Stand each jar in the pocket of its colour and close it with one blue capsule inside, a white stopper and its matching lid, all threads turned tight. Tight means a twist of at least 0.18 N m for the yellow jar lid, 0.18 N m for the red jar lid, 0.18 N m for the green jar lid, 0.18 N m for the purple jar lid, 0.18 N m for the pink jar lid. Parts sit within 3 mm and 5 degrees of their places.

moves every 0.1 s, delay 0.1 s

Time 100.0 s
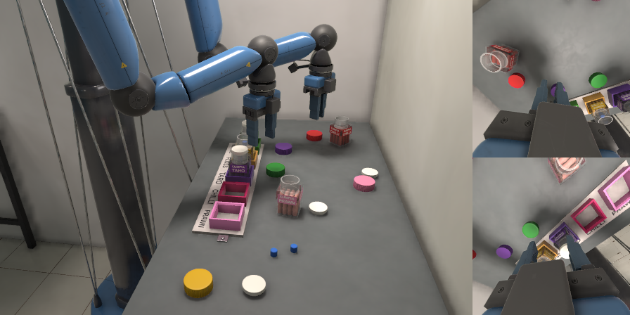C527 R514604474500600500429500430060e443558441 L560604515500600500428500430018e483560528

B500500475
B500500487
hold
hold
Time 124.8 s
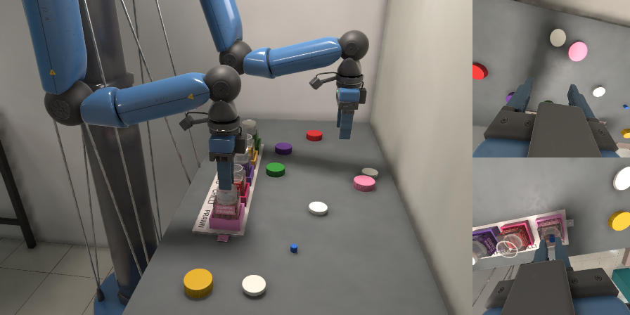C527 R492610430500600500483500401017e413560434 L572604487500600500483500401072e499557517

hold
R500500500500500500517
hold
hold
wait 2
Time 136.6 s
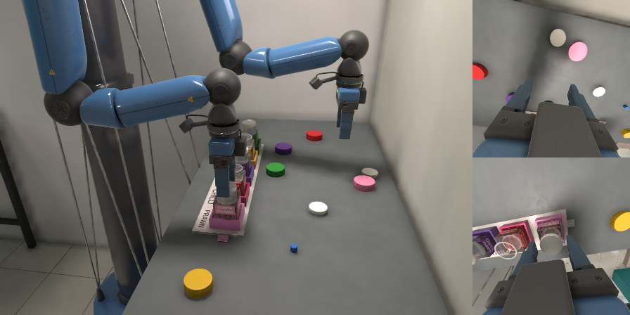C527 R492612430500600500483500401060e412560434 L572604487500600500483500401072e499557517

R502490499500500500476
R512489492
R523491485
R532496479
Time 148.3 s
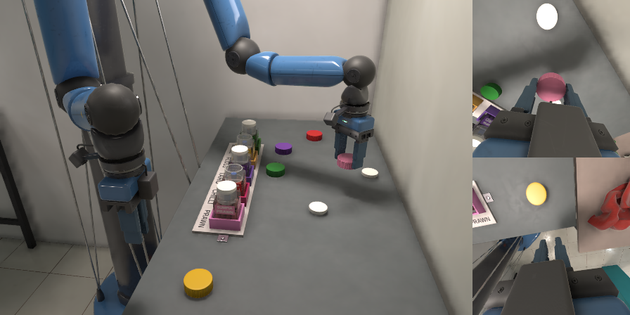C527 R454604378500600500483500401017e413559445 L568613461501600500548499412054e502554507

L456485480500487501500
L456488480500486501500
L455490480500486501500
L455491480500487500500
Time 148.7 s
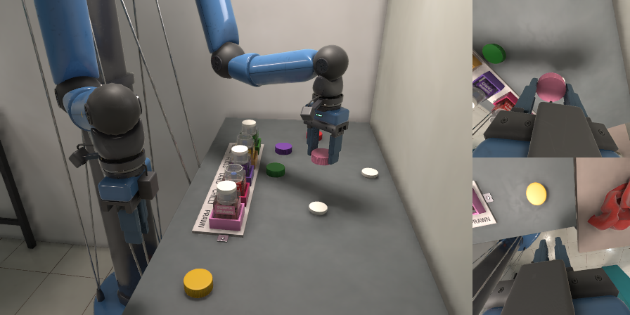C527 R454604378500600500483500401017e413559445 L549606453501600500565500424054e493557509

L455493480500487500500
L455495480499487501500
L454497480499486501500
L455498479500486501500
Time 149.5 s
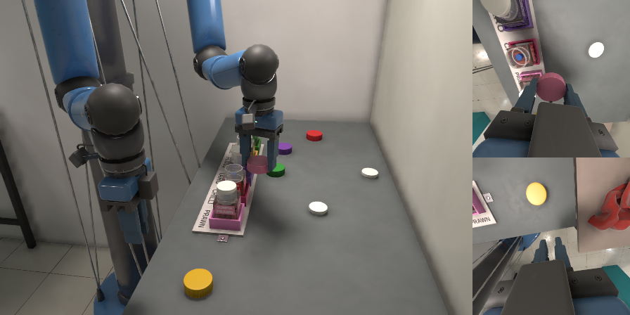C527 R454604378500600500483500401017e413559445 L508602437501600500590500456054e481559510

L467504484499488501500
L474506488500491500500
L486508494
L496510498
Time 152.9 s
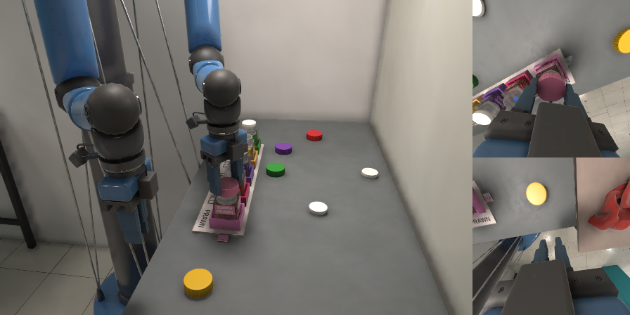C527 R454604378500600500483500401017e413559445 L492612430500600500419500441054e478559508

L500501500500551500500
L500501500500551500500
L500501500500551500500
L500501500500551500500
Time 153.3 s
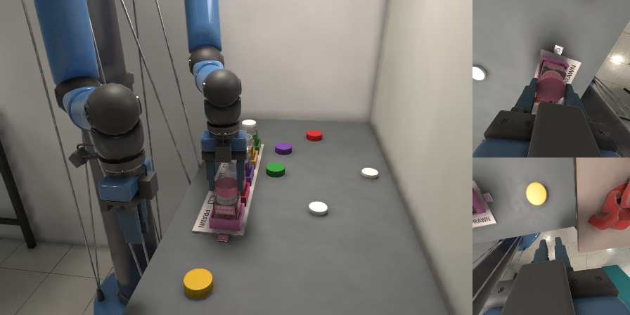C527 R454604378500600500483500401017e413559445 L492612430500600500401500514054e478559509

L500501500500551500500
L500501500500551500500
L500501500500551500500
L500501500500551500500
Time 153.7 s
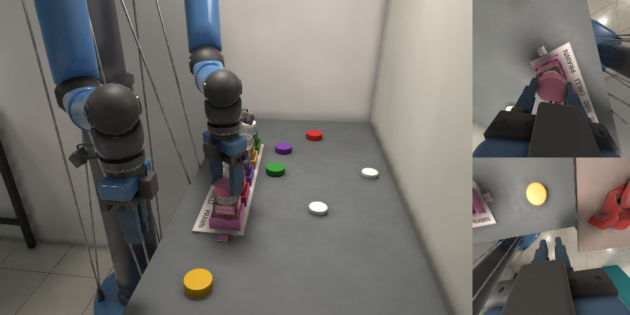C527 R454604378500600500483500401017e413559445 L492612430500600500439500579054e478559509

L500501500500551500500
L500501500500551500500
L500501500500551499500
L500501500500551499500
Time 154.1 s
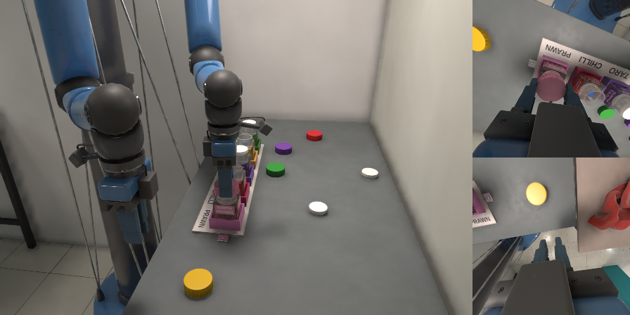C527 R454604378500600500483500401017e413559445 L492612430500600500512500599054e478559508

L500501500500551500500
L501501500500550500500
L500501500500543500500
L500500500500533499510
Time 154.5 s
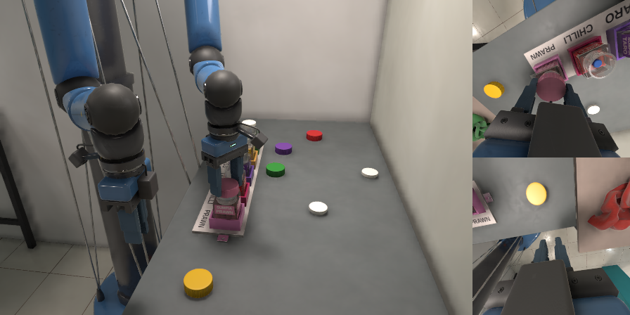C527 R454604378500600500483500401017e413559445 L492612430500600500577500564054e478559508

L500500500500518499500
L501500500500506500500
hold
hold
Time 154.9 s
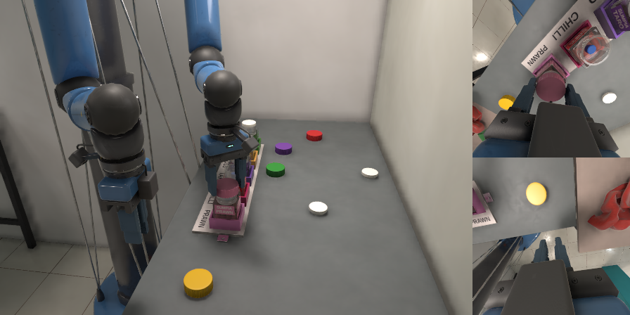C527 R454604378500600500483500401017e413559445 L492613430500600500589500545064e478559508

L500500500
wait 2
L499499501500484500500
L499499501500468500500
L500500500500458500500
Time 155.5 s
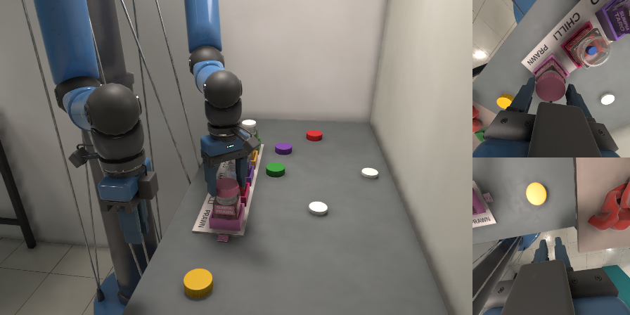C527 R454604378500600500483500401017e413559445 L492613430500600500585500553064e478559508

L500500500500452500500
L500499500500449500500
L500499500500448500500
L500500500500449500500
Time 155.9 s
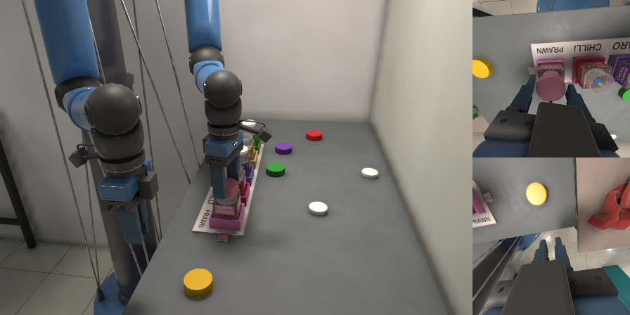C527 R454604378500600500483500401017e413559445 L492612430500600500531500595064e478559508

L500500500500449500500
L500500500500448500500
L500500500500449500500
L500500501500449500500
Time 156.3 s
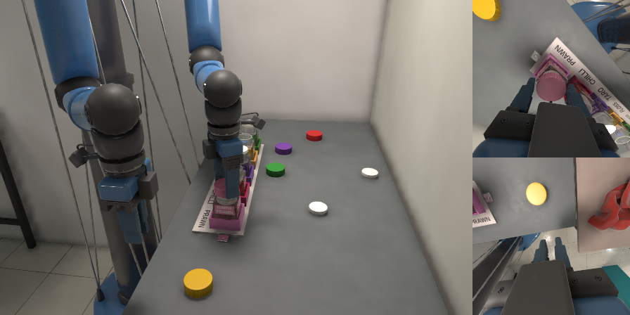C527 R454604378500600500483500401017e413559445 L492612430500600500454500589064e478559508

L500499501500449500500
L500499500500449500500
L500500500500450500500
L500500500500457500500
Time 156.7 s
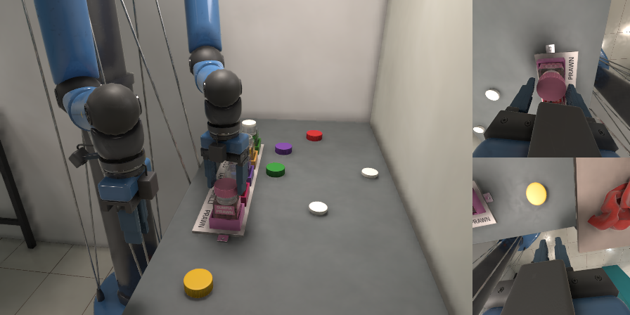C527 R454604378500600500483500401017e413559445 L492612430500600500405500532064e478559509

L500500500500467500500
L500500500500482500500
L500500500500494500500
hold
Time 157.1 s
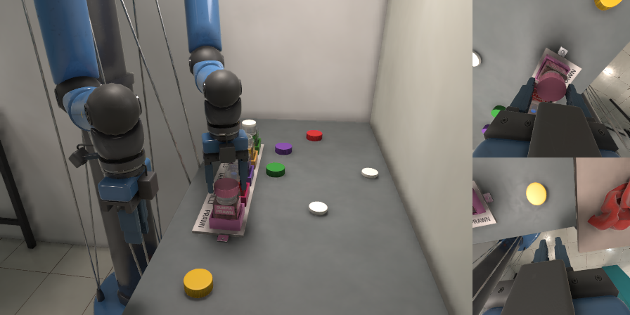C527 R454604378500600500483500401017e413559445 L492612430500600500401500483064e478559509

L500499500500500500476
hold
hold
hold
hold
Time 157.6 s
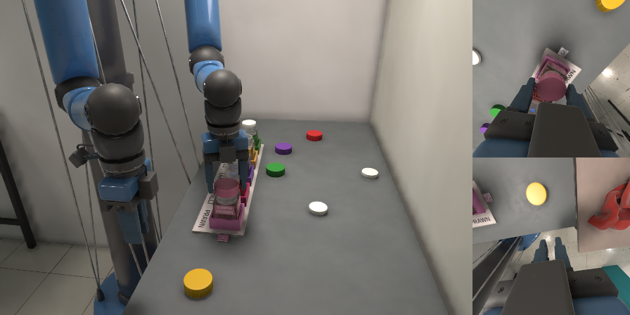C527 R454604378500600500483500401017e413559445 L492612430500600500402500482058e478559508

hold
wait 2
L500500500500515500500
L500501500500531500500
L500501500500540500500
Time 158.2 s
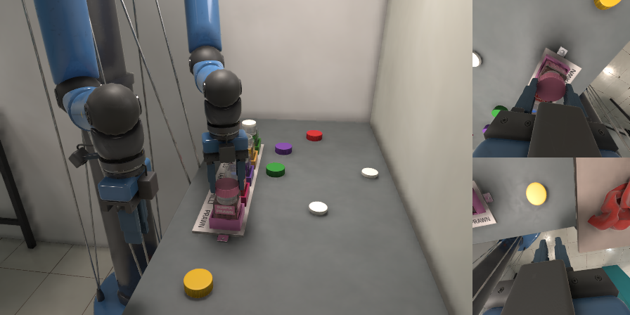C527 R454604378500600500483500401017e413559445 L492612430500600500400500491053e478559508

L500501500500545500500
L500501500500547500500
L500501500501548500500
L500501500501548500500
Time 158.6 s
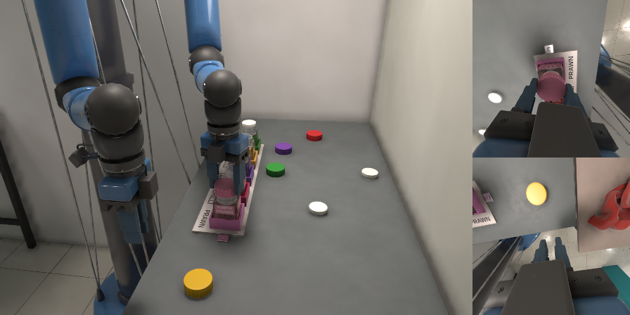C527 R454604378500600500483500401017e413559445 L492612430500600500416500554053e478559509

L500501501500548500500
L500502501500548500500
L500501501501548500500
L500501500501548500500
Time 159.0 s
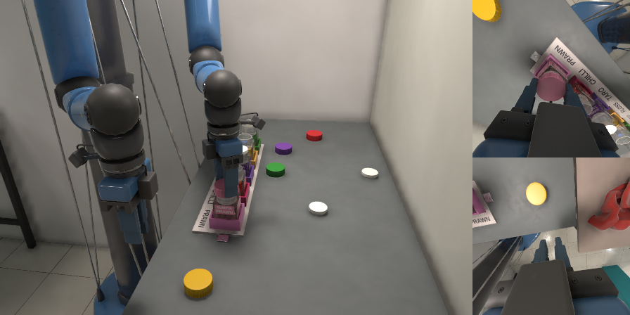C527 R454604378500600500483500401017e413559445 L492612430500600499473501596053e478559509

L501502500501547500500
L501502501500539500500
L501502501500529499500
L501501500500521499500
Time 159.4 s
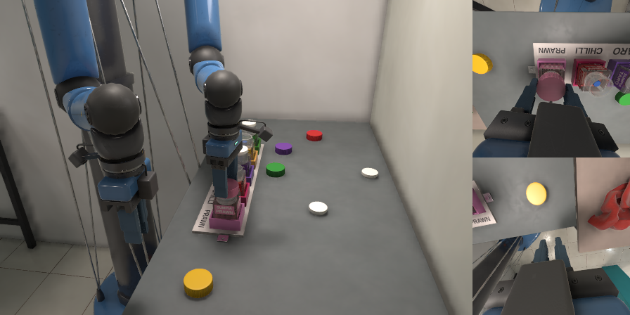C527 R454604378500600500483500401017e413559445 L492613430499600500539501592053e478559509

L501501500501515499500
L501501500501512499500
L501501500500511499500
L501501501500511499500
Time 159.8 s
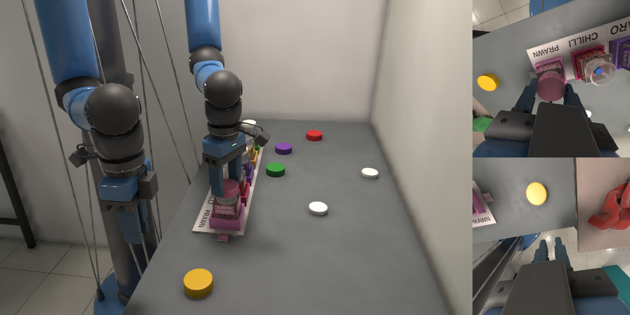C527 R454604378500600500483500401017e413559445 L492613430499600500561501579053e478559508

L501501501500511499500
L501501500501509499500
L500500500500497500500
hold
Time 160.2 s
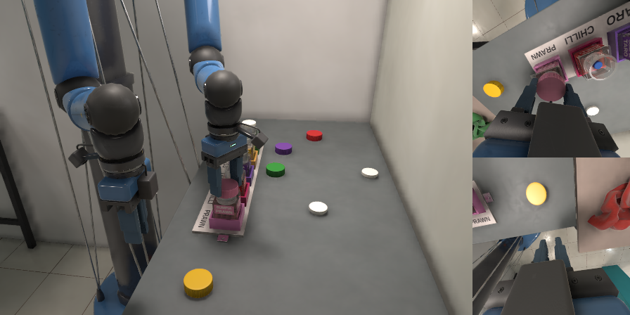C527 R454604378500600500483500401017e413559445 L492613430499600500570501571053e478559508

hold
hold
hold
L500500500500500500512
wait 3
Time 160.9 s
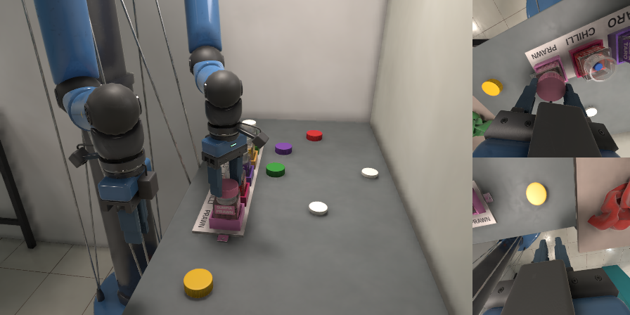C527 R454604378500600500483500401017e413559445 L492613430499600500567501574053e478559509

hold
hold
hold
hold
L500491500
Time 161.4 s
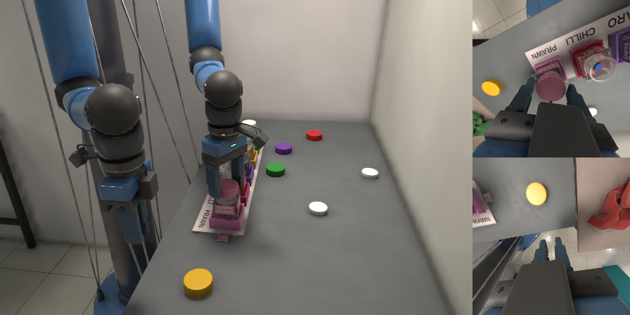C527 R454604378500600500483500401017e413559445 L492613430499600500567501574065e478559509

L502482501501498499500
L508481502501490499500
L516484503500481499500
L524488505500473500500
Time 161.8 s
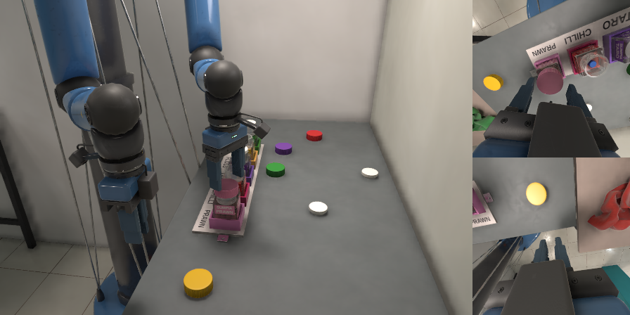C527 R454604378500600500483500401017e413559445 L493607430500600500562500578065e479558508

L529492506500467500500
L532496507500464500500
L533499507500463500500
L532502507500464500500
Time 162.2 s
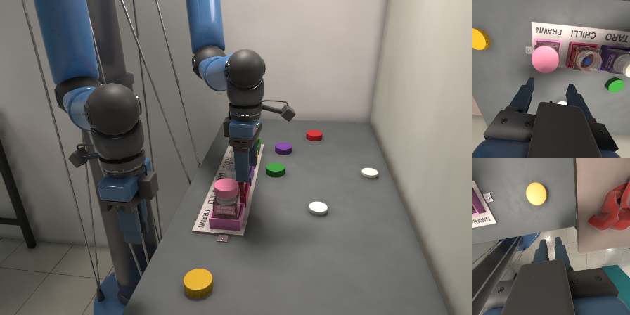C527 R454604378500600500483500401017e413559445 L505603432500600500519500598065e481558507

L532503507500464499500
L531504508500464499500
L531505507500464500500
L531507507500464500500
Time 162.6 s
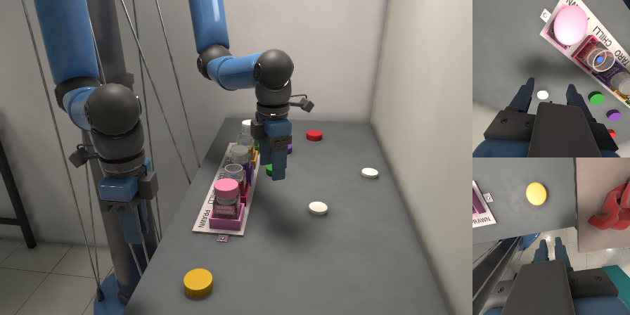C527 R454604378500600500483500401017e413559445 L520604435500600500464500593065e485558506

L531509507500463500500
L530511507500463500500
L529513507500464499500
L527516507501464499500
